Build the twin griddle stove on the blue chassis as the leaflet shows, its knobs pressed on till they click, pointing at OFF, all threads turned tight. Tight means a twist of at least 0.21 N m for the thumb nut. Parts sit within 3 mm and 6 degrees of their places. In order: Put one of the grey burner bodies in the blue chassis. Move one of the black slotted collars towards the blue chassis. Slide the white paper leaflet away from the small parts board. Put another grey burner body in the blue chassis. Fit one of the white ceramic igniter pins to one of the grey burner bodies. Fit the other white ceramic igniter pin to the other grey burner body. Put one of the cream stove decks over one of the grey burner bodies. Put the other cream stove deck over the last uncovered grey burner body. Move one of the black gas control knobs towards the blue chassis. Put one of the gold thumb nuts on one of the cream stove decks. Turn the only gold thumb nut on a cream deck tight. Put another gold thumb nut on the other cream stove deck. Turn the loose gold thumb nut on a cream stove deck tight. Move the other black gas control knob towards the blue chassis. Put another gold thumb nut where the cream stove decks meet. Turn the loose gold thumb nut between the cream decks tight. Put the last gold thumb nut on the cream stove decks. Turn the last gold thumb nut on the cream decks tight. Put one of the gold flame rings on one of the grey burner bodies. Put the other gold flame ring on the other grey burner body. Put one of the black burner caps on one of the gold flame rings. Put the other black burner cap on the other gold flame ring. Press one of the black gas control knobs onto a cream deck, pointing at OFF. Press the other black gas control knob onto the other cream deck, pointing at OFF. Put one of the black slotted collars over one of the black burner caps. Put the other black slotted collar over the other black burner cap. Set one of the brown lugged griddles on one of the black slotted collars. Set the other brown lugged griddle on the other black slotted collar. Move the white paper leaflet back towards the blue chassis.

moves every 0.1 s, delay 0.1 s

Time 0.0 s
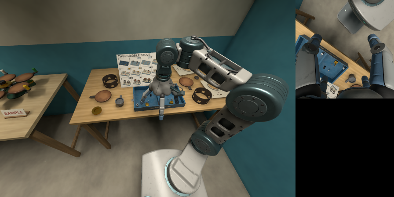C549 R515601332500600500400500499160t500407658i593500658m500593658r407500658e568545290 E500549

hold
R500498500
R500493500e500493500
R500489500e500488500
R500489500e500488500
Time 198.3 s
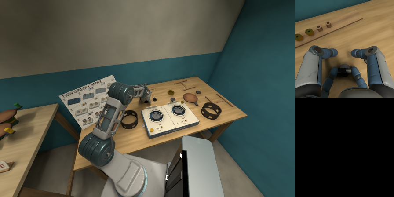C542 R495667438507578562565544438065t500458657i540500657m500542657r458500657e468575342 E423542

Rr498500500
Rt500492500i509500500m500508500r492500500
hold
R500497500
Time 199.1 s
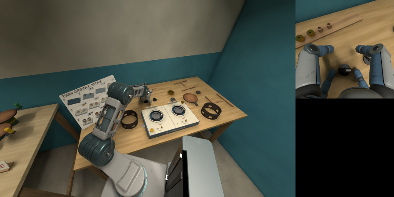C542 R495663438507578562565544438088t500446657i554500657m500554658r446500657e468573341 E423542

hold
hold
hold
hold
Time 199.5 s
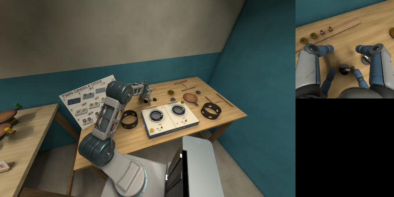C543 R495660438507578562565544438089t500446657i554500657m500554658r446500657e467572340 E423542

R493491506499496497500t500506500i494500500m500494500r506500500
R484484514498492493500t500512500i488500500m500488500r512500500
R472485523496484487500t500512500i488500500m500488500r512500500
R465491529494476481500t500502500i497500500m500497500r503500500e481509515
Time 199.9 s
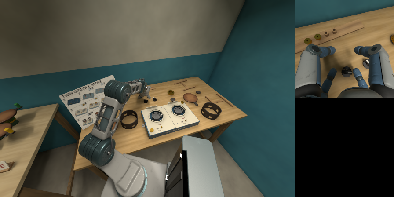C542 R490656441507579561573538443073t500454657i547500658m500547658r453500657e465571341 E423542

R465495530493471477500t500505499i492500498m500491498r508500498e481515519
R468498527493469477500t500501500i498500500m500497500r502500500e485513520
R472499524493469477500t500505499i493500499m500493499r507500499
R473500524493469477500t500499501i501500501m500501501r499500501
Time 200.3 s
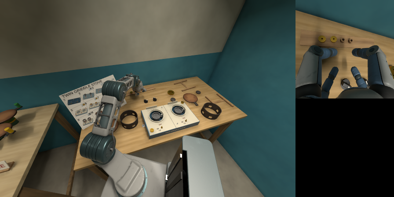C542 R475654454508583556599501483061t500459657i540500657m500539657r460500657e457577351 E423542

R470501525493468478500t500503499i496500499m500496499r504500499
R468503526492468479500t500500501i501500501m500502501r499500501
R467508528493471481500m500502500
R466512529494475484500
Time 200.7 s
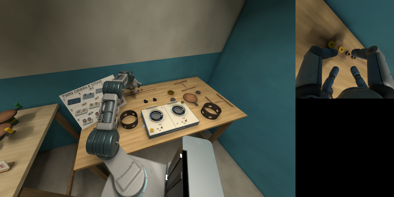C543 R462656465510586550592472529060t500460658i539500657m500539657r461500657e452585362 E423542

R474517521496483490500i501500500r499500500
R486518512498491495500
R494512504500497498500
hold
